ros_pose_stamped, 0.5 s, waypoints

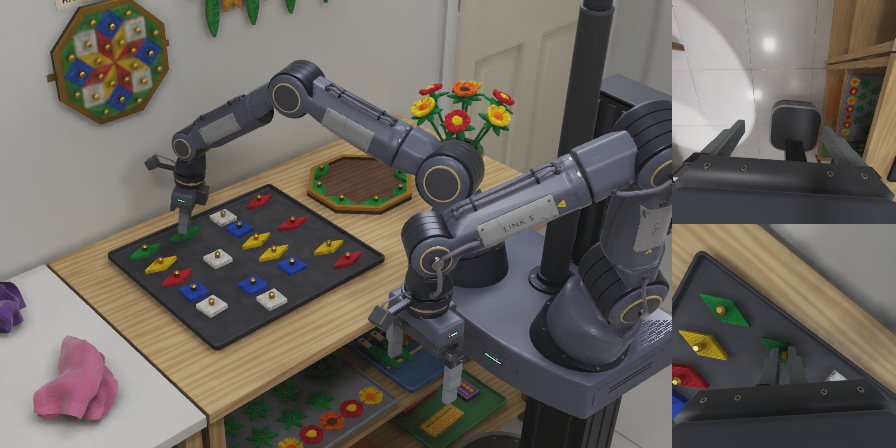R 361 -739 34, 12 -12 -99, -69 -73 0, 11. L 423 140 280, 0 0 -100, 0 -100 0, 110. Base. Camera 1109 868 1189, -49 -67 -55, -81 59 0
right_pose: {position: {x: 0.3614, y: -0.7388, z: 0.0343}, orientation: {x: 0.926, y: -0.368, z: 0.079, w: 0.031}}
right_gripper: {position: 0.0112}
left_pose: {position: {x: 0.4226, y: 0.1401, z: 0.2798}, orientation: {x: -1.000, y: 0.000, z: 0.001, w: 0.001}}
left_gripper: {position: 0.1100}
base: {forward: 0.0000, left: 0.0000, turn_left: 0.000}

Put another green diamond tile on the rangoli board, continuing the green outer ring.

right_pose: {position: {x: 0.2918, y: -0.7599, z: 0.0891}, orientation: {x: 0.898, y: -0.432, z: 0.078, w: 0.035}}
right_gripper: {position: 0.0073}
left_pose: {position: {x: 0.4226, y: 0.1403, z: 0.2798}, orientation: {x: -1.000, y: 0.000, z: 0.000, w: 0.000}}
